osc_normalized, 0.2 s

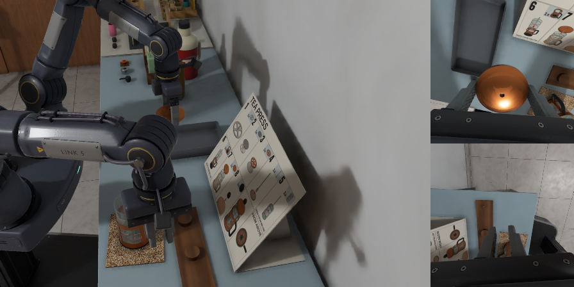R 536 -402 299, 0 0 -100, -92 -39 0, 20. L 476 118 216, 0 1 -100, 41 -91 -1, 84. Base. Camera 657 -877 912, -4 78 -63, 100 6 1

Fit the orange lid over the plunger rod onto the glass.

[0.000, 0.000, 0.000, 0.000, 0.000, 0.000, 0.63, -0.062, -0.283, 0.043, -0.003, 0.002, -0.027, -0.44, 0.000, 0.000, 0.000]
